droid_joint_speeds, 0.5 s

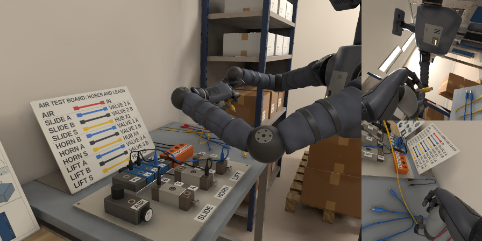R joints 54 62 -51 115 65 -67 21, 526 -246 951, 0 1 -100, 90 44 0, 14, tips 17 26 106, 17 68 108, 6 44 74, -10 41 66, -21 39 59. L joints 60 12 -47 68 138 -100 -107, 449 -43 1057, -35 -77 -53, 76 9 -64, 1, tips 17 -35 107, 18 -56 109, 6 -45 62, -10 -42 56, -22 -42 51. Torso joints 676. Base. Camera 448 938 1251, 18 -95 -25, -98 -19 0

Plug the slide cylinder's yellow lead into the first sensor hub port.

[-0.17, 0.05, -0.01, -0.15, -0.43, 0.02, 0.56, 0.85, 0.000, 0.000, 0.000, 0.000, 0.000, 0.000, 0.000, 0.000, 0.000, 0.000, 0.000, 0.000, 0.000, 0.000, 0.000, 0.00, 0.00, 0.00, 0.00, 0.00, 0.00, 0.00, 1.00, 0.000, 0.000, 0.000, 0.000, 0.000, 0.000, 0.000, 0.000, 0.000, 0.000, 0.000, 0.000, 0.000, 0.000, 0.000, 0.000, 0.000, 0.000, 0.000]
